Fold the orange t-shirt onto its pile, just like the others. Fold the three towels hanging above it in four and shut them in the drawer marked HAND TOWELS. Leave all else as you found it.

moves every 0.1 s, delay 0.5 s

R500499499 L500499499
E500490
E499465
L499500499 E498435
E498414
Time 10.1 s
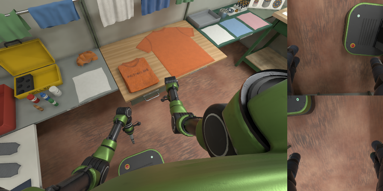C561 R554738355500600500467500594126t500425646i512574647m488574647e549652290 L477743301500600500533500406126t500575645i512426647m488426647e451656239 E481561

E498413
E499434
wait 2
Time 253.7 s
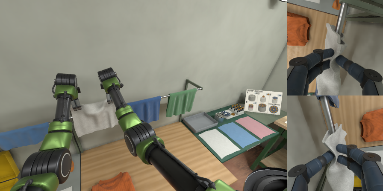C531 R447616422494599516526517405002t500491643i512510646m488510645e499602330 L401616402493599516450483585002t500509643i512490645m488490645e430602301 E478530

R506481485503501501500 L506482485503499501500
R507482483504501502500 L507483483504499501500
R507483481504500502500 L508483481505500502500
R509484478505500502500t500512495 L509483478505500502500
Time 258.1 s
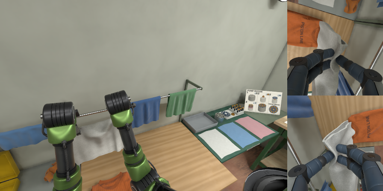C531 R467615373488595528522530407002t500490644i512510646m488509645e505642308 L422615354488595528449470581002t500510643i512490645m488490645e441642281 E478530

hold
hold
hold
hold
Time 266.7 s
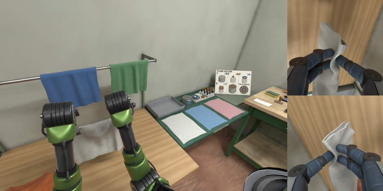C531 R467614373488595528522530407002t500490644i512510646m488509645e505641308 L421614354488595528449470581002t500509643i512490645m488490645e441641281 E478530

hold
hold
E505510
E517535
E532565
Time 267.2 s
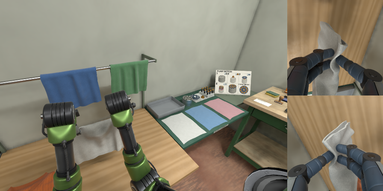C531 R467615373488595528522530407002t500490644i512510646m488509645e505642308 L421615354488595528449470581002t500509643i512490645m488490645e441642281 E478530

E542586
E541586
E530563
hold
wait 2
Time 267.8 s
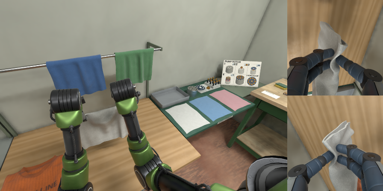C537 R476612375490595529517530406002t500490644i512510646m488509645e510639308 L429612359490595529454470584002t500509643i512490645m488490645e444639285 E481537

hold
hold
hold
R500500500 L501500500
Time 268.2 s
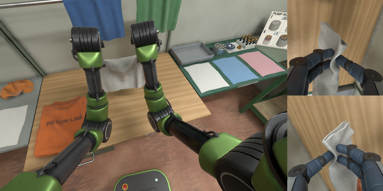C555 R499604380494595530503530405002t500490644i512510646m488509645e522631308 L450604371494595530467470590002t500509643i512490645m488490645e454631296 E490554

R501501502 L501501502
R502504505499501500500 L501502506499501500500
R504506508498501500500 L502504510498502500500
R505508511497501500500 L503506514498502500500
R506510513497501499500 L504509517497503500500
R506513515497502499500 L504511519497503500500
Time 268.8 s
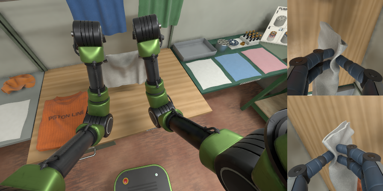C556 R500604380495595530502530405002t500490644i512510646m488509645e523631309 L451604372495595530468470590002t500509643i512490645m488490645e455631296 E490555

R507516516497502499500 L504513521497504500500
R508518516497502499500 L505515521497504499500
R509521515497502499500 L506518521497504499500
R508523514498502500500 L506521519498504500500
